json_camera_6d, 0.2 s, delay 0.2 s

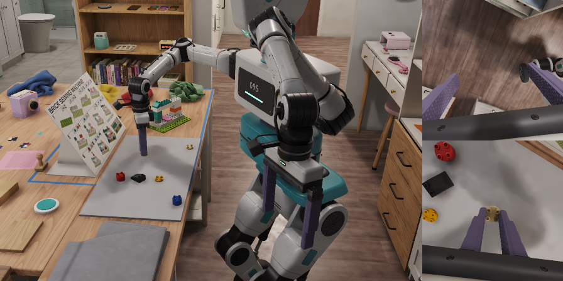R -259 36 1682, -1 89 45, -24 -44 87, 24. L 159 174 927, -1 89 45, -45 -41 79, 128. Base. Camera 861, 1 -89 -45
{"right": {"position": [-0.259, 0.036, 1.682], "rotation": [-0.971, 0.098, -0.219, -0.240, -0.436, 0.868], "gripper": 0.024}, "left": {"position": [0.159, 0.174, 0.927], "rotation": [-0.893, 0.199, -0.404, -0.451, -0.407, 0.795], "gripper": 0.128}, "base": [0.000, 0.000, 0.000]}

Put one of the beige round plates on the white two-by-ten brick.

{"right": {"position": [-0.240, -0.034, 1.749], "rotation": [-1.000, 0.008, -0.029, -0.030, -0.455, 0.890], "gripper": 0.000}, "left": {"position": [0.159, 0.174, 0.927], "rotation": [-0.893, 0.199, -0.404, -0.451, -0.406, 0.795], "gripper": 0.128}, "base": [0.000, 0.000, 0.000]}
